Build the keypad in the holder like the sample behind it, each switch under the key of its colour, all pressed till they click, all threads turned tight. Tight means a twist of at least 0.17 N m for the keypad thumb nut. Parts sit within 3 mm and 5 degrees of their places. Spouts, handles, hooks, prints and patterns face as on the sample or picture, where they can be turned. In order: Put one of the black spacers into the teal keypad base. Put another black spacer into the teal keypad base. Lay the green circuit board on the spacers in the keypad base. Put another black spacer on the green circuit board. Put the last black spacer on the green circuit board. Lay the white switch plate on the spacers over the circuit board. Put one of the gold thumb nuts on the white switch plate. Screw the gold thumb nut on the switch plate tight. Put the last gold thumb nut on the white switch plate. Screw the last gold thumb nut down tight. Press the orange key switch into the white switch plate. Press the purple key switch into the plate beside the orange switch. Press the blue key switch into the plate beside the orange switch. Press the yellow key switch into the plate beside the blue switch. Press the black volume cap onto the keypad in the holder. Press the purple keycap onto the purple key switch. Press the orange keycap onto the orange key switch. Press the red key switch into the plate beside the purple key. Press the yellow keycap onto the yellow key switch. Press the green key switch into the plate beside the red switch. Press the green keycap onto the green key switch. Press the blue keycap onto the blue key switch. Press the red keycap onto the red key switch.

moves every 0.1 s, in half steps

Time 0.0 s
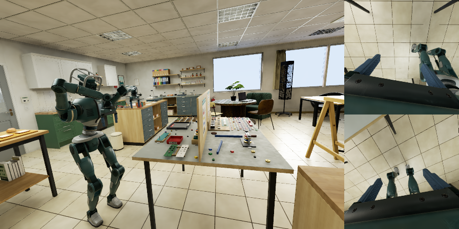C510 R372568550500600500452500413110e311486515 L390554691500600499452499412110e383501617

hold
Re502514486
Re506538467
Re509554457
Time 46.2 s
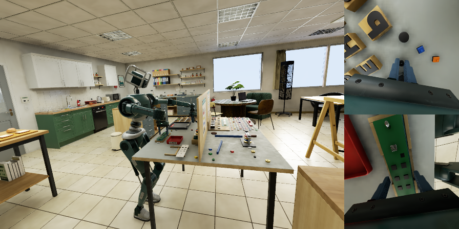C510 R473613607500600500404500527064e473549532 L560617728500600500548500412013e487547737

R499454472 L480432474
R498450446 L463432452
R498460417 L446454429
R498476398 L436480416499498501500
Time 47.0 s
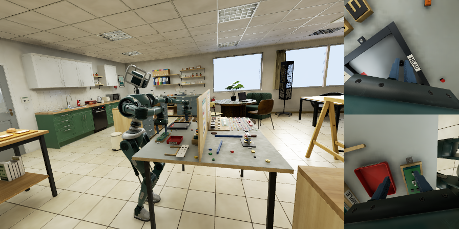C510 R472602574500600501404500527064e447540503 L538605701500600500548500412013e477542745

R500486391 L431500410
R498484390 L431500410499498501500e511500494
R498486392 L432498411e519502488
R498486395 L434498409e529502483
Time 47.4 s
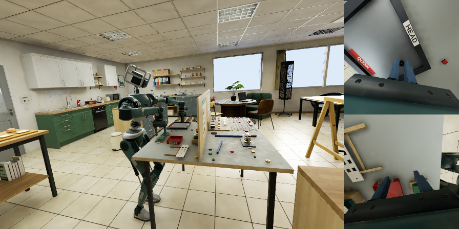C510 R472598548500600501404500527064e424537493 L522605681500600500550500413013e479542743

R500488408e423492486 L431500410500498500500e536508476
R500490429 L431498410e543514468
R501494460 L431498410
L431500410
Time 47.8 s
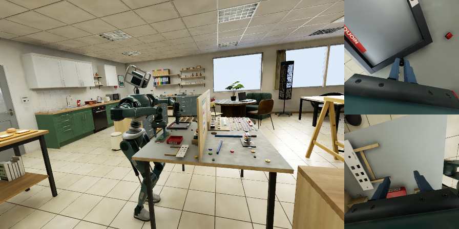C510 R471597536500600500404500527064e412536491 L507605662501600501550500414013e488545737

L432500408499498501500
L431500410
L432498411
L431498412500498500500
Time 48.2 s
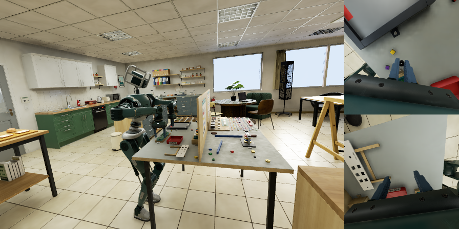C510 R472597536500600500404500527064e412536491 L494604646500600500551500414013e501550721

L431500412
L433500414
L443498426e532514397
L454498441
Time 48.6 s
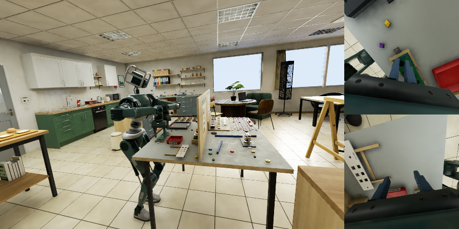C510 R472597536500600500404500527064e412536491 L479604627500600501552501414013e510555697

L476500467
L491500489
hold
hold
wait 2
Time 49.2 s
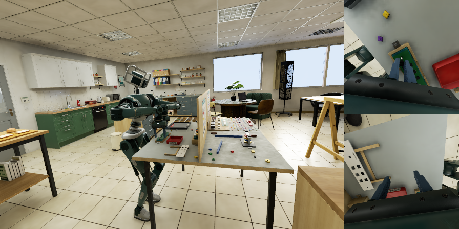C510 R472597536500600500404500527064e412536491 L477604625500600500552500414013e512556691

L501506501
L501510501
L500512500500498500500
L500512500
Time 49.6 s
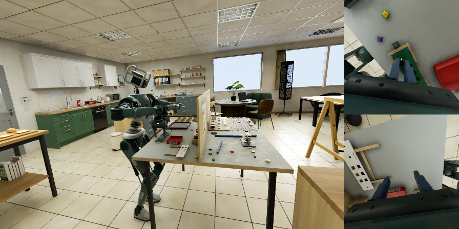C510 R472597536500600500404500527064e412536491 L477605625500600500552500415013e511557692

L500512500
L500512500
L500512500
L500512500
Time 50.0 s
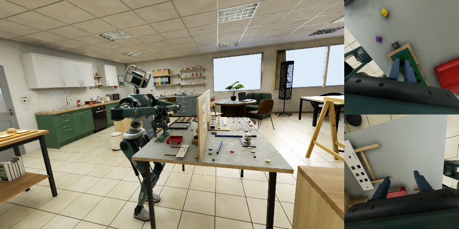C510 R472597536500600500404500527064e412536491 L477608625500600500553500415013e511558692

L500512500
L500512500
L500512500
L500512500
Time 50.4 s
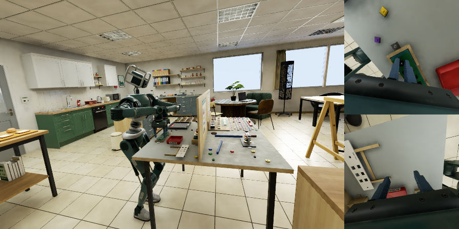C510 R472597536500600500404500527064e412536491 L477611625500600500553500415013e510559692

L500512500
L500512500
L501512501
L501510501
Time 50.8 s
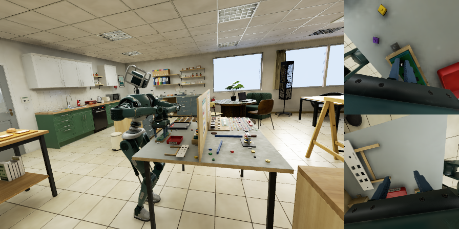C510 R472597536500600500404500527064e412536491 L477613625500600500553500415013e510560693

L500504500
hold
hold
L500500500
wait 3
R500500500500500500464 L500500500500500500513
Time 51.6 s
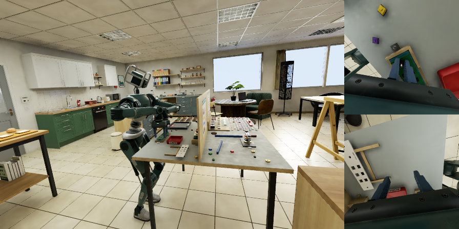C510 R471597536500600500404500527064e412536491 L477613625500600500553500415013e510560693

hold
hold
hold
hold
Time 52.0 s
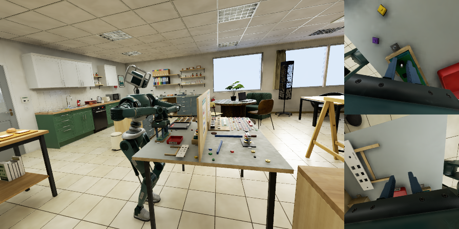C510 R472597536500600500404500527031e412536491 L477613625500600500553500415026e510560693

hold
R503500500 L500498500
R522502496500498500500 L500484500
R546504494 L501466501
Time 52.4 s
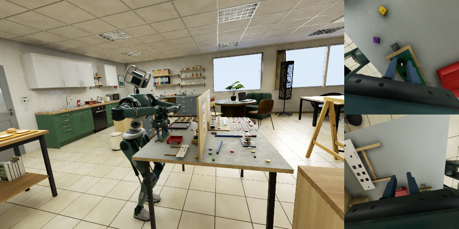C510 R474597535500600500403500526028e413536491 L477611625500600500553500415026e510560692

R572506490500498500500 L509452514
R589508486500498500500 L523448532
R598508484500496500500 L535458554
R600508486 L544472570
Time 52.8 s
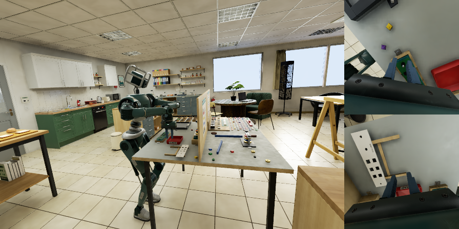C510 R493599532499600500403499524028e427537494 L482602633500600500552500415026e510553700

R601508484e576498526 L549480580
R601508484499498499500 L550482581
R603506483500496497500 L549482580
R597508486 L546484574
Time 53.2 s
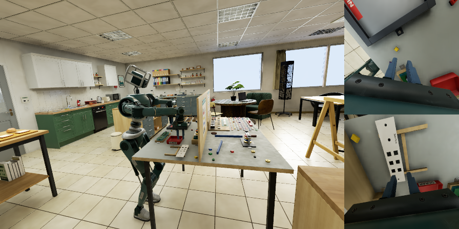C510 R514601529499600500403499522028e443537500 L493598649500600500552500415026e500548722

R584506488499498499500 L540486563
R566506490499498499500 L532490551
R539504493 L520494529
hold
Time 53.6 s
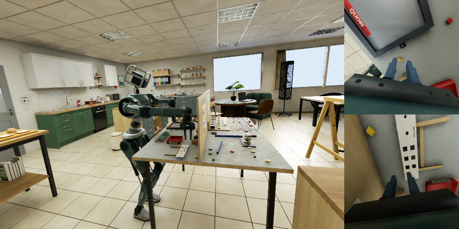C510 R525602527499600500402499521028e453539507 L499596658500600500552500415026e492544733

hold
hold
R500500500
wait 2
B497498500
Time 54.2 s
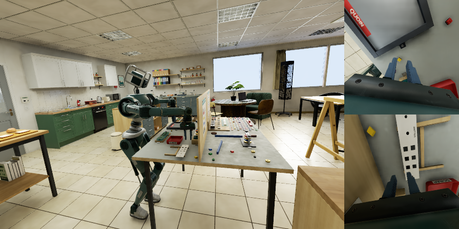C510 R525602527500600500402500521028e454539507 L499596658500600501552500415026e492544733

B490495500
B481491501
B473487501
B466483501
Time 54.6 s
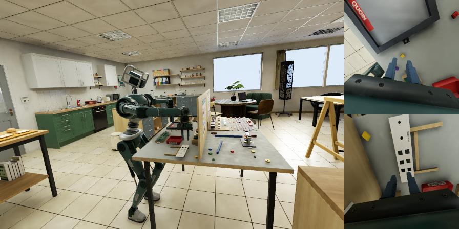C510 R518602526500600500402500521028e446539506 L491596657500600500553500415026e484544732

B460480501
B453476501
B449474501
B444472502
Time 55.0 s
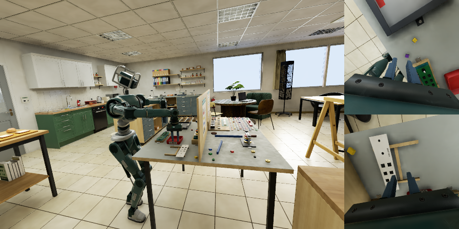C510 R498602522500600500402500521028e426539502 L470596653500600500553500415026e464544728

B439470502
B436468502
B435467502
L500500500 B435467502
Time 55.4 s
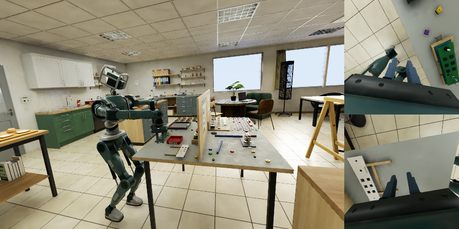C510 R470602517500600500402500520028e398539497 L441596648500600501553500415026e434544723

B435467502
B436468502
B438469502
B442471501
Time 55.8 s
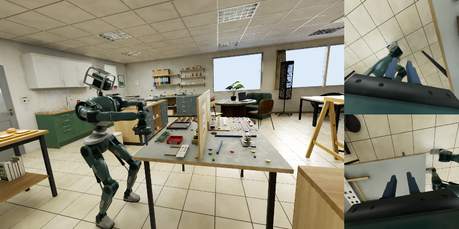C510 R440602512500600500402500520028e369539491 L411596643500600501554500416026e404544718

B447474501
B451476501
B457478502
B463481501
